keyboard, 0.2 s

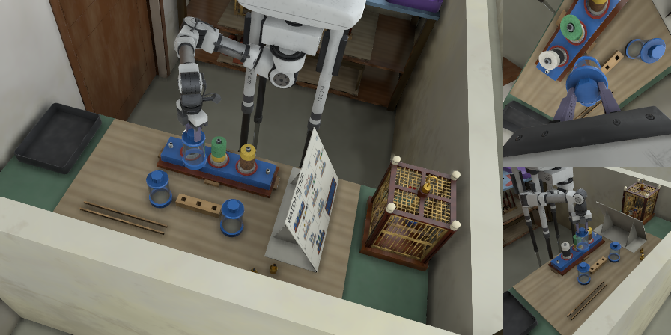R -120 1124 971, 0 100 -1, 63 -1 -78, 41. Base. Camera 1446, 5 80 60, 100 -7 0

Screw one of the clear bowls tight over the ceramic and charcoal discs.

> a5 r23 w41 q8 x5
